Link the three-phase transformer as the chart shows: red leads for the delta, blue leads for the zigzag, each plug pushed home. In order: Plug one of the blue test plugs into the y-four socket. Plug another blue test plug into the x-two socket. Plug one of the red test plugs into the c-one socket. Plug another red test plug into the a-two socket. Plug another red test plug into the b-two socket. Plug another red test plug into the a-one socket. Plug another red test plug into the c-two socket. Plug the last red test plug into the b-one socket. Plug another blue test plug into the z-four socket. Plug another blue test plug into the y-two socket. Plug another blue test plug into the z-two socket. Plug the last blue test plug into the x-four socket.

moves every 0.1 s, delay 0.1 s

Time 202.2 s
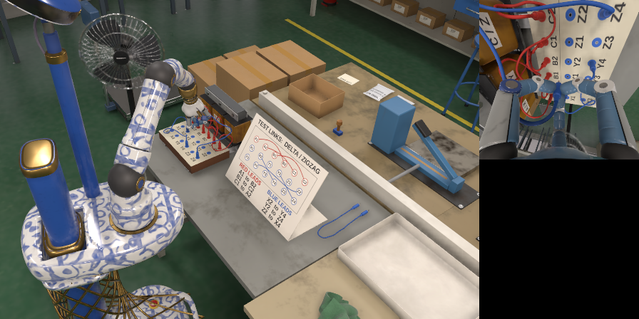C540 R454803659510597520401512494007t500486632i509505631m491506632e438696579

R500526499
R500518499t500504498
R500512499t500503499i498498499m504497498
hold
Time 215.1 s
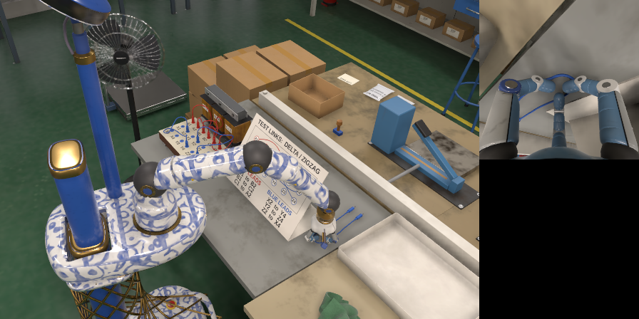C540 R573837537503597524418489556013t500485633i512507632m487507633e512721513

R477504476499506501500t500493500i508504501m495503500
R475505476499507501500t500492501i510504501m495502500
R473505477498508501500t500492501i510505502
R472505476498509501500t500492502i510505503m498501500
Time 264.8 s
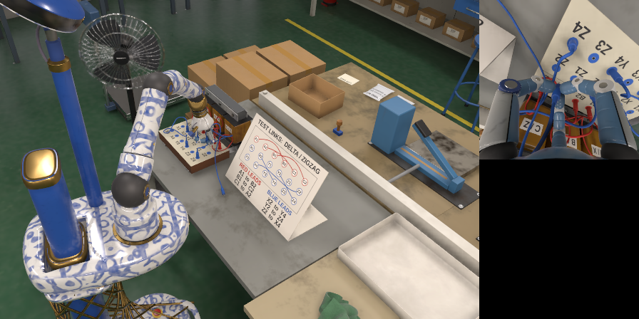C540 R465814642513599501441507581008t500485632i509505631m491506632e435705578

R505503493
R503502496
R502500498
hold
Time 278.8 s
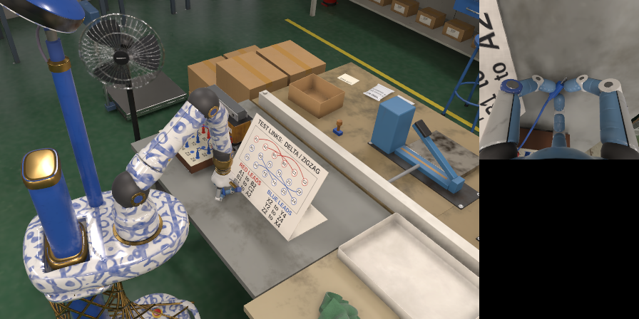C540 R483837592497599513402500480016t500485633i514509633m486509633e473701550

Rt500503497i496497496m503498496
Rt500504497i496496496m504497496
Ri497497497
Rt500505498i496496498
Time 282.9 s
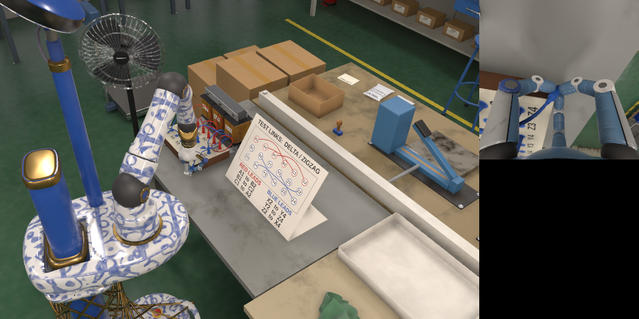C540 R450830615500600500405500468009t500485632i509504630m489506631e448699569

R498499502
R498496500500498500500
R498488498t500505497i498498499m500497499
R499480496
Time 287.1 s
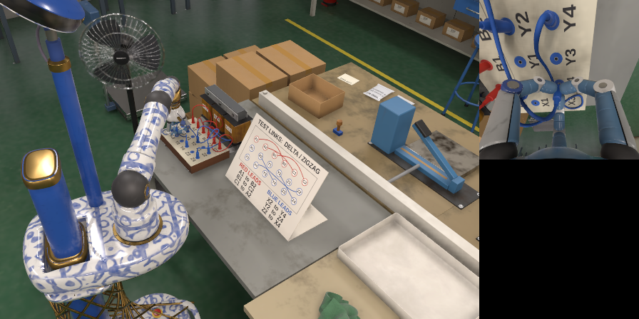C540 R430821668500600501400500501007t500488631i509505631m489507632e431730591

hold
hold
Rt500508495i491495493m511493492
R499502500t500514491i484491486m518489485
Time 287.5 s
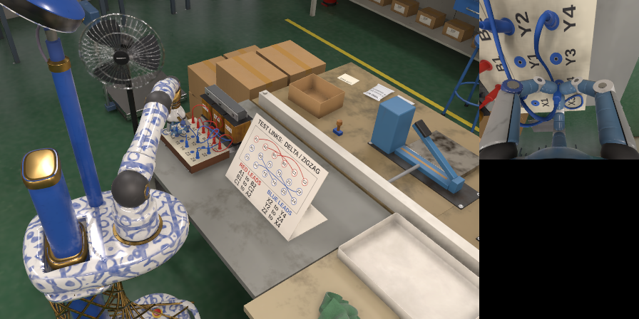C540 R430821668500600500400500501007t500488631i508504631m489507632e431730591

R498503500t500516488i481490482m521488480
R499504500
R499505500i481489482m522487480
R499506500
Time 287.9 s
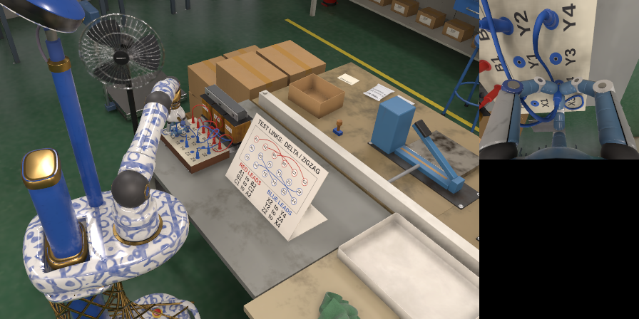C540 R430822668500600500400500501006t500489631i508505631m489507632e431731591

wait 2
R499502500t500516489m521487481
R499500500t500511492i487493488m516491486
R499497500t500501498i498499497m505497496
R499494501t500493501i507504501m496502500
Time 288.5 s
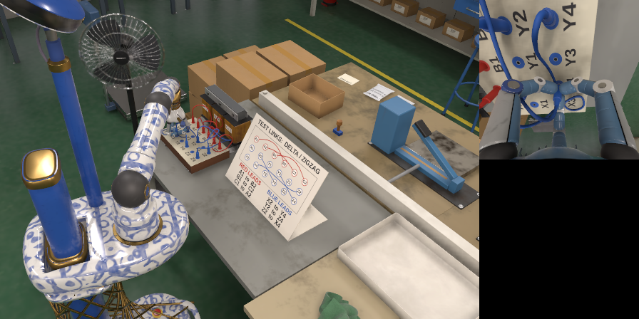C540 R430822668500600500400500501006t500488631i508504631m489507632e431731591

R500491501t500492502i509506502m494503501
R500490501t500493502i509506503m493504501
R501494500499500500500t500496501i505503502m496502501
Ri501501500
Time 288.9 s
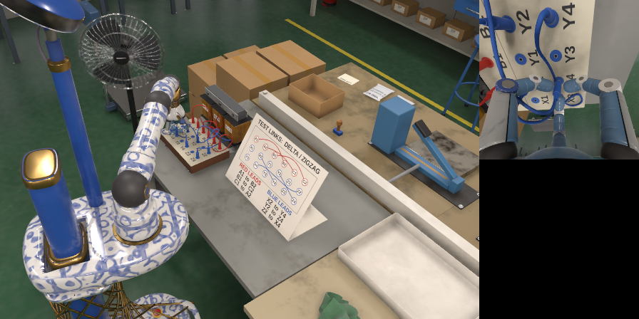C540 R429819668500600501400500501020t500481633i516509632m485509632e431730591

hold
R500500500t500500499i499500500
Rt500501500
Rt500501500
Rt500503500i498498500m503499500
Rt500505500i496497500m504498500
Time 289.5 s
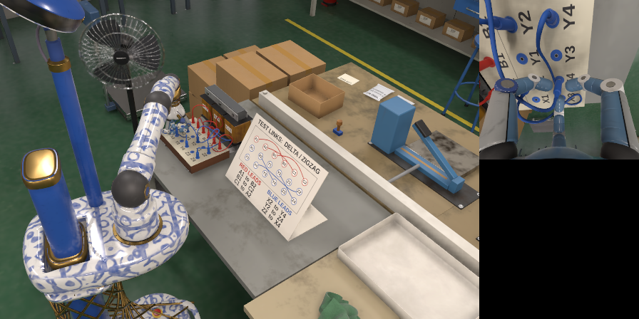C540 R430819668500600500400500501022t500480633i516510633m483510633e431731591

Ri496497500m504498500
Rt500504500i496498500m504497500
Rt500504500i495498500m504497500
Rt500504500i495498500m504498500
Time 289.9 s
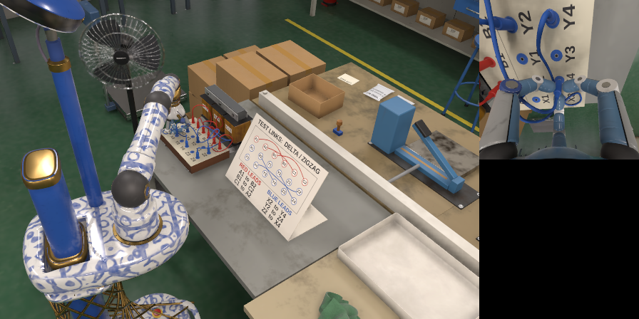C540 R430819668500600500400500501012t500485633i512507633m488507633e431731591

Rt500499500i495497500m501500500
Ri498498500
Rt500507495i491495493m510494493
Rt500514491i485492486m517490486
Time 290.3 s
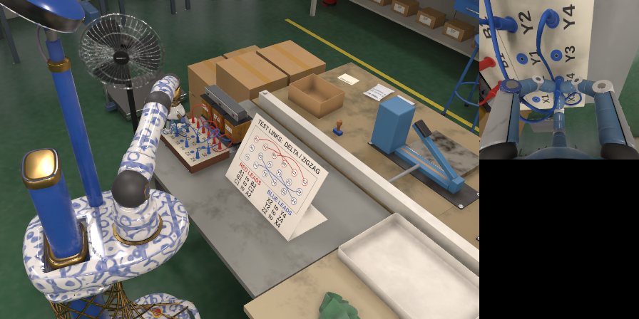C540 R430819668500600500400500501008t500486633i508505633m489506633e431731591

Rt500514491i484491485m517490485
Ri485491486
Rm517490486
hold
hold
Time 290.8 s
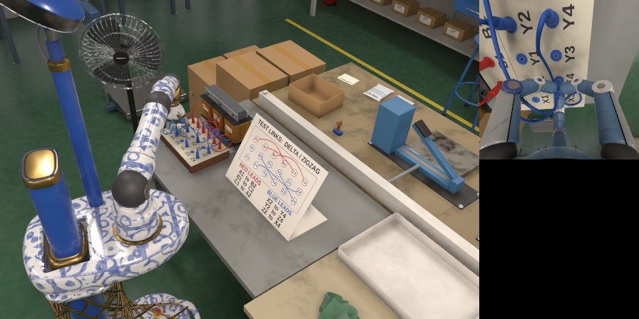C540 R430819668500600499400500501006t500488632i508505632m490506632e431731591

R500501500
R500503500
R500505500t500513491i484490485m518489485
R500507500t500515489i482489482m520488482
R500510500t500517488i480488480m521487480
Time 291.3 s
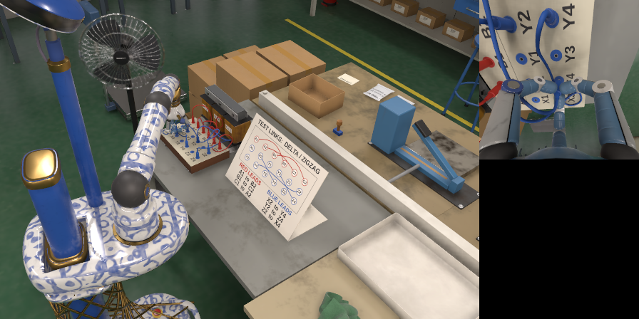C540 R429819668500600500400500501006t500488632i508505632m490506632e431731591

R500512500t500517487i479488479m522487479
R500512500
hold
hold
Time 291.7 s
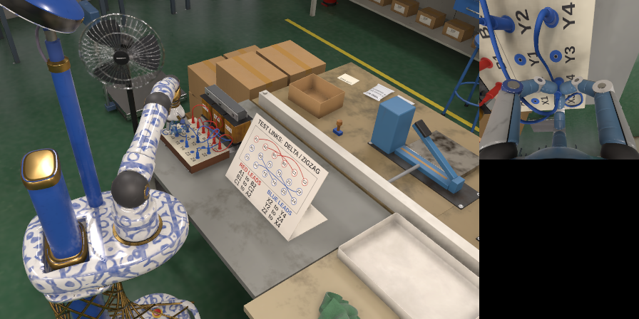C540 R429820668500600500400500501006t500488631i509505631m490507632e431732591

hold
R500509500498500500500
R500507499494500501500
R500507498492500501500
hold
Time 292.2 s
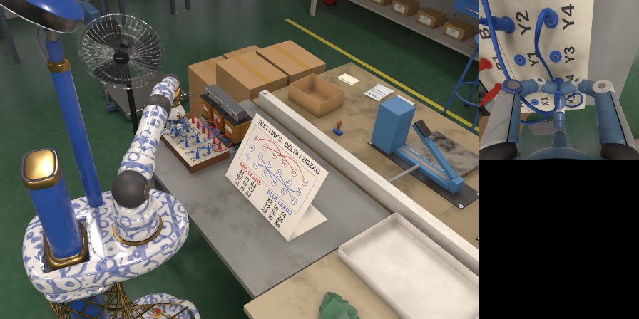C540 R430820668499600496400499502006t500488632i508505632m490507632e430734592

R499508497
R500509497
hold
hold
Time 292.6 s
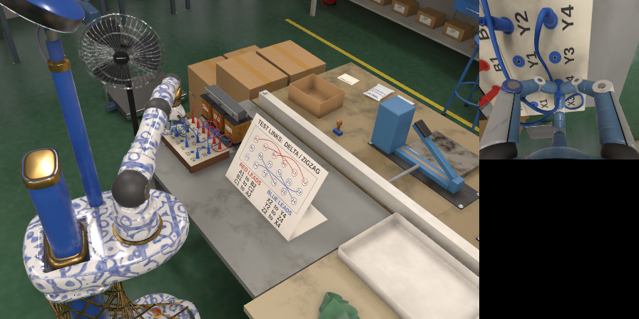C540 R430821668499600494400499502006t500488631i508505632m490507632e429739593

R500504498t500517488
Rt500512491i484491485m516489485
R500501498t500500498i498499495m504497495
R500498498t500491501i509505500m493503500
R500493498t500490501i511507501m491505501
R500487498t500490502i512507502m489505502
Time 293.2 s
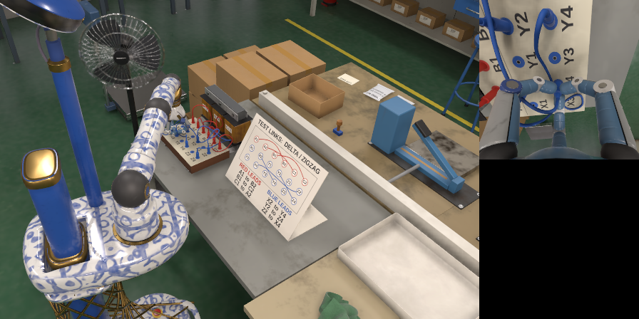C540 R430821668499600493400499502009t500486631i509505630m489507631e429739593

R500481499t500493501i506503501m494503501
R500476500t500495501
R500467500m501500500
R499461499t500499500i499500500
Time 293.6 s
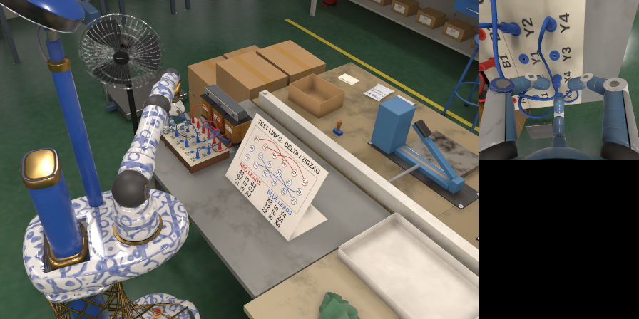C540 R430812667499600493400499502031t500475633i520511632m480511632e429733592

R499457498t500503499
R499455497501500500500t500500499i503502500m497502500
R499456491506500500500t500494499i508505500m492505500
R498459483510501500500t500489504i513507506m487507506
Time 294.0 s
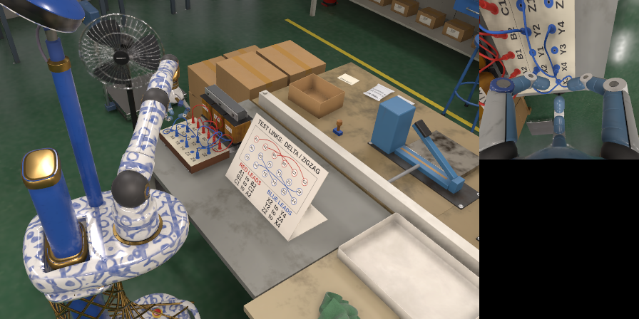C540 R429796667499600494400499501030t500476633i519511632m481511633e429726590

R495461473515500500500t500489506i511506507m489506507
R493466468519500500500t500493506
R492469463522500500500
R492473460524500500500
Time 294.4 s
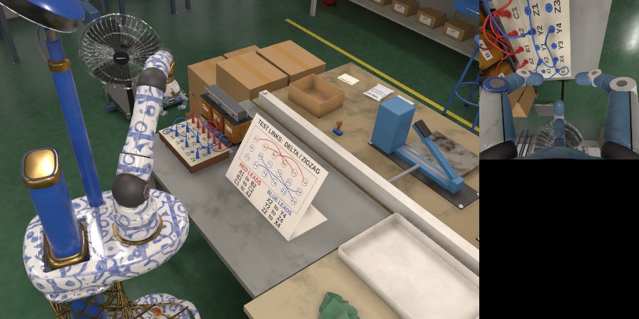C540 R427779657500598519400500502058t500463638i532518639m468519639e431688564

R492478462523500500500
R493485470517500500500
R495492481510500500500
R498498492504500500500t500499500
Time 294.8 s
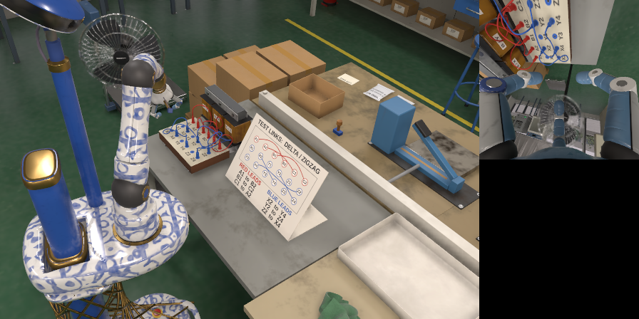C540 R424771645501589545400500502058t500463639i532519639m468519639e428675545

hold
hold
hold
hold
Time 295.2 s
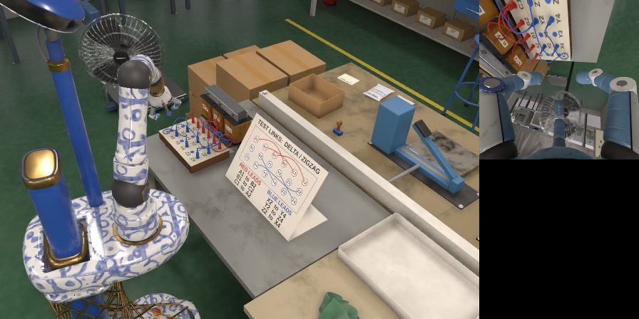C540 R423770643501587549400501502059t500462639i532519639m468519639e427674542

hold
hold
hold
hold
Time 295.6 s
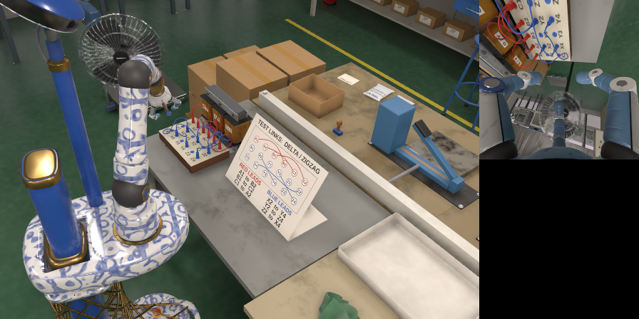C540 R423770643501587548400500502059t500462639i532519639m468519639e427674542

hold
hold
hold
hold
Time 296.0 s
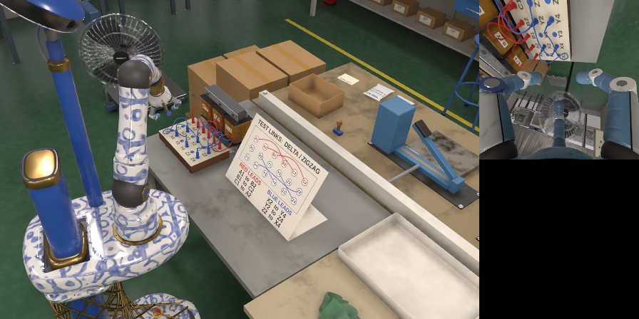C540 R423770643501587548400500502059t500462639i532519639m468519639e427674542

done
